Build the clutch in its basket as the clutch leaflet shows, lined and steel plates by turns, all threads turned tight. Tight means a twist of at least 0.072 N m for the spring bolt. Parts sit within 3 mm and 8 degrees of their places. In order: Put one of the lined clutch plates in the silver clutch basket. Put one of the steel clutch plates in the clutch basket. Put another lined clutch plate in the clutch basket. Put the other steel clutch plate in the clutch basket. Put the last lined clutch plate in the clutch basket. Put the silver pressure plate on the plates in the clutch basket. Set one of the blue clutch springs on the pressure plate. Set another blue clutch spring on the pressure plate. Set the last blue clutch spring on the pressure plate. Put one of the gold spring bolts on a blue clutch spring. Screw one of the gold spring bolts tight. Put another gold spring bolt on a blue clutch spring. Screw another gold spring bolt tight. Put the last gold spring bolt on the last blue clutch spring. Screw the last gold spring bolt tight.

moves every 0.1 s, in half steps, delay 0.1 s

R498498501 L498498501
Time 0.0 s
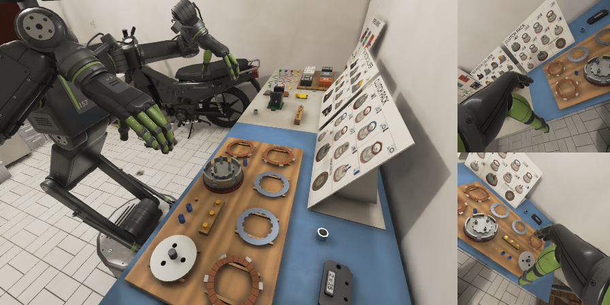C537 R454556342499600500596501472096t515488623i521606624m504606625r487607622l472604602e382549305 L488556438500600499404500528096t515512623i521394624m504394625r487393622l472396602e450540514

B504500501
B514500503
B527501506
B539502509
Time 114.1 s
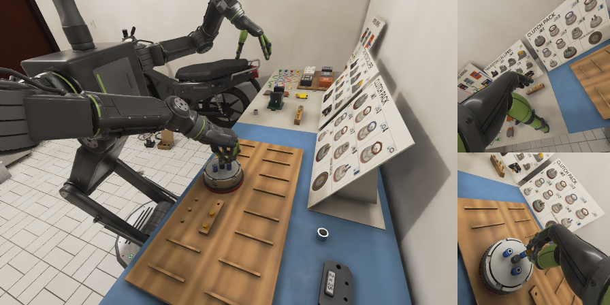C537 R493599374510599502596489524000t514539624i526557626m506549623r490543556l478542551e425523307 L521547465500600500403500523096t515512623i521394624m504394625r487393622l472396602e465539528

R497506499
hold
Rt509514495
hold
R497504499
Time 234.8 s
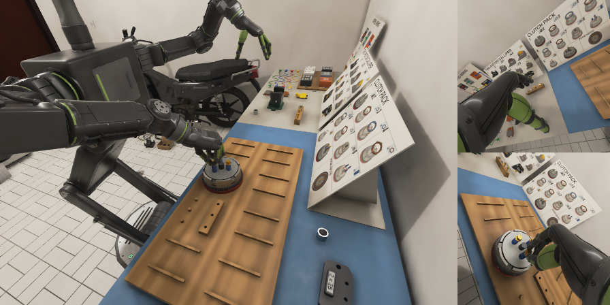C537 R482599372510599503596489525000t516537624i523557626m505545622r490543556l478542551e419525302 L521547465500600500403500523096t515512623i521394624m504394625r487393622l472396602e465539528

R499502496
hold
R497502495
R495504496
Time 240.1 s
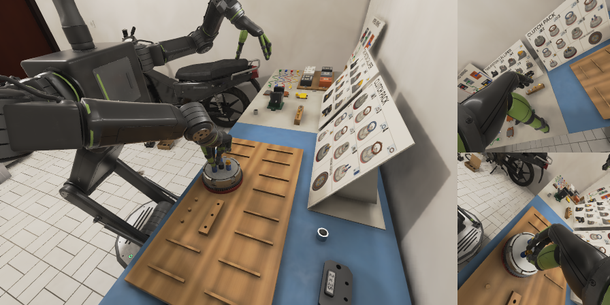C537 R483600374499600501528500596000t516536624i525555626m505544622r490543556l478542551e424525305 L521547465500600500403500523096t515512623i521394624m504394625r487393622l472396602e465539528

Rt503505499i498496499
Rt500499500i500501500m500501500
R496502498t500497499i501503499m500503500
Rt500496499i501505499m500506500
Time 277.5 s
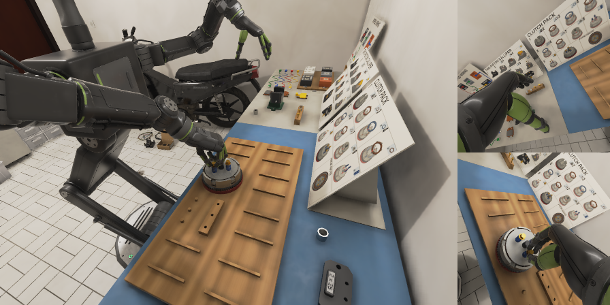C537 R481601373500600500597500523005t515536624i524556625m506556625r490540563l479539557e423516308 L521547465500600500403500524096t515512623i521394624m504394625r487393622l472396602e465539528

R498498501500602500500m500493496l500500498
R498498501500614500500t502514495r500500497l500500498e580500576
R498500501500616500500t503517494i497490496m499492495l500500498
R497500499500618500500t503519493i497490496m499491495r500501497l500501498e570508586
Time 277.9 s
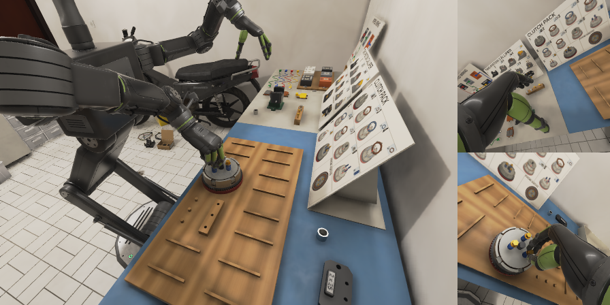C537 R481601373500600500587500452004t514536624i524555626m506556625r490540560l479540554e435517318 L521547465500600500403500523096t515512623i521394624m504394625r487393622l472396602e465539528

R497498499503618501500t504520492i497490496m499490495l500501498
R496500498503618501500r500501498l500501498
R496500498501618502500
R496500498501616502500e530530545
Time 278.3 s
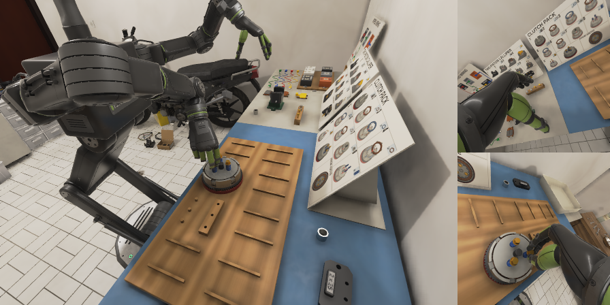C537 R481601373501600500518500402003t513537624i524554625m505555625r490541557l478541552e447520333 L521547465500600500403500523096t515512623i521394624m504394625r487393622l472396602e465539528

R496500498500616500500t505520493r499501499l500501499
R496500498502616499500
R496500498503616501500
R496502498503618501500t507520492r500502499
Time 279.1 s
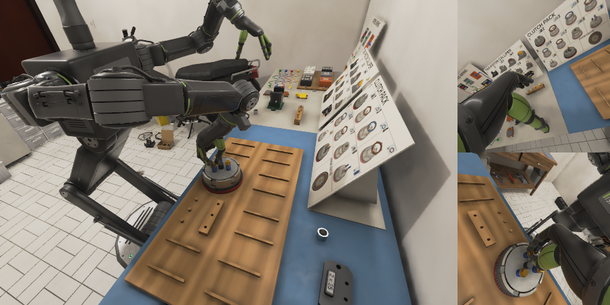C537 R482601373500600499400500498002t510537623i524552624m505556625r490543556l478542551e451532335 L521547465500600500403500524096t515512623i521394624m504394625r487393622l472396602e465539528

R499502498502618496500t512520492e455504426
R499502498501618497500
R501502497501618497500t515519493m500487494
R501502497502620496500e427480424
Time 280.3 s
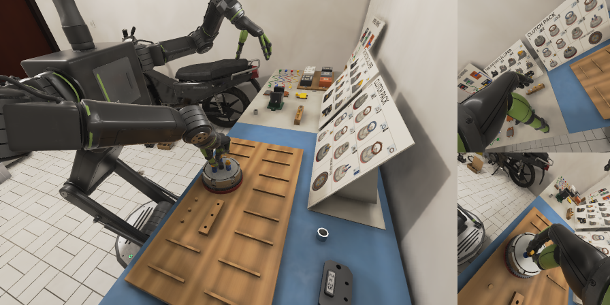C537 R481601374499600501527499596000t504542621i524550624m507558625r490543556l478542551e424525305 L521547465500600500403500523096t515512623i521394624m504394625r487393622l472396602e465539528

hold
Rt512511496i498496498m499491495r500500501l500500501
Rt511500500i500504500m500499498r500498503
Rt508486502i500515501m500510499r500499505l501499504
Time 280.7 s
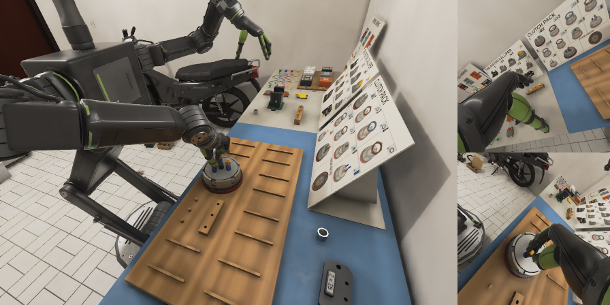C537 R481601374499600501527499596000t504542621i524551624m506558625r490543556l478542551e424524305 L521547465500600500403500524096t515512623i521394624m504394625r487393622l472396602e465539528

Rt507480503i500520502m500514500r500498505l501496506
Rt507481502i499519501m500514501r500499504l501498507
Rt504490501i499510500m500507501r500500502
Ri500503500r500500502l500500502
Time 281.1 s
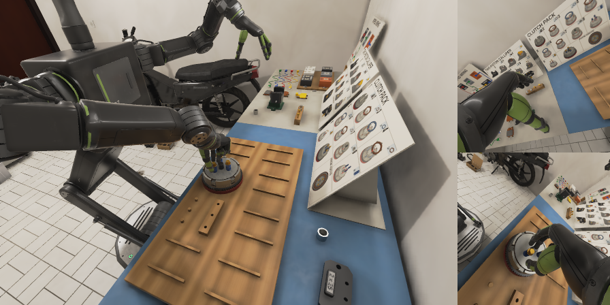C537 R482601373500600501527500596034t514522624i524571625m506570625r490541562l479539558e423524305 L521547465500600500403500524096t515512623i521394624m504394625r487393622l472396602e465539528

Rr500500502l500500501
R498496501t500501500m500504501r500500502
R498490501r500500502
R498480501
R497464499m499500500r500499501
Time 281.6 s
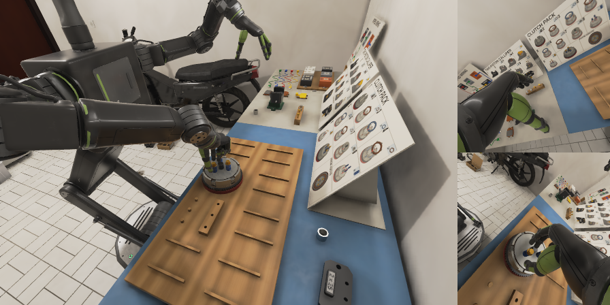C537 R482600373500600500527500596037t515521624i524573625m506574626r490541565l478539560e423524305 L521547465500600500403500524096t515512623i521394624m504394625r487393622l472396602e465539528

R497448499m500499500
R497434499
R497432499
R497440499m500499500
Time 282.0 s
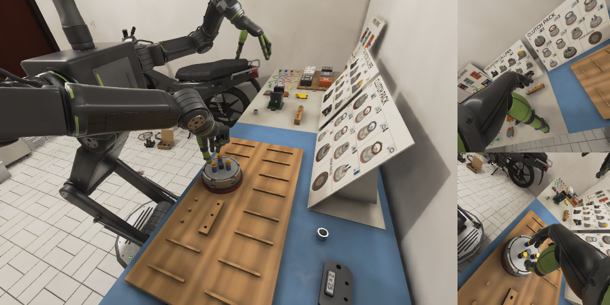C537 R481590373500600500526500596037t515521624i524573625m506573626r490540566l478539560e421520305 L521547465500600500403500523096t515512623i521394624m504394625r487393622l472396602e465539528

R500454500
R499468498
R497482499
R497492499
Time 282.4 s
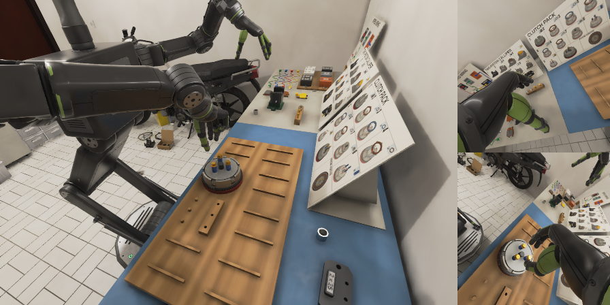C537 R482580373500600500526500596037t515521624i524573625m506572626r490540566l478539560e419516305 L521547465500600500403500523096t515512623i521394624m504394625r487393622l472396602e465539528

hold
hold
hold
hold
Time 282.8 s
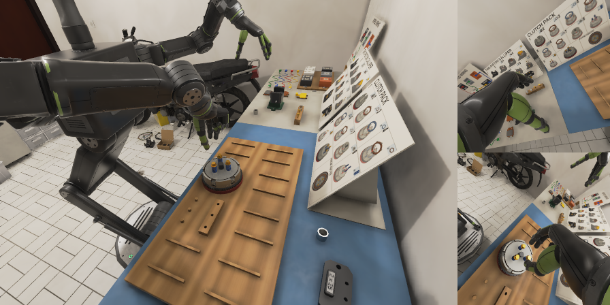C537 R482579373500600500526500596037t515521624i524573625m506572626r490540566l478539560e419515305 L521547465500600500403500523096t515512623i521394624m504394625r487393622l472396602e465539528

hold
hold
hold
hold
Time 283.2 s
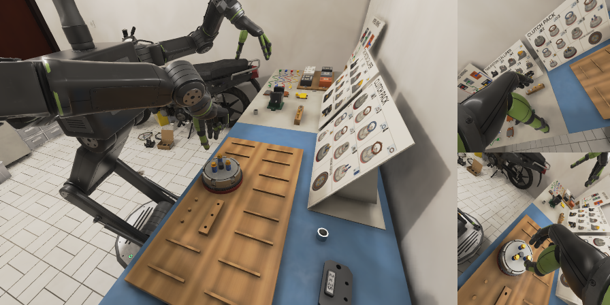C537 R482579373500600500526500596037t515521624i524573625m506572626r490540566l478539560e419515305 L521547465500600500403500524096t515512623i521394624m504394625r487393622l472396602e465539528

hold
hold
hold
hold
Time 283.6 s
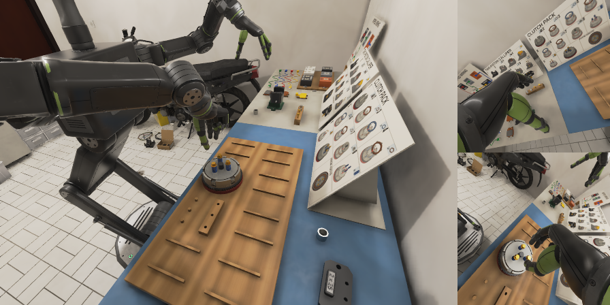C537 R482579373500600500526500596037t515521624i524573625m506572626r490540566l478539560e419515305 L521547465500600500403500524096t515512623i521394624m504394625r487393622l472396602e465539528

done
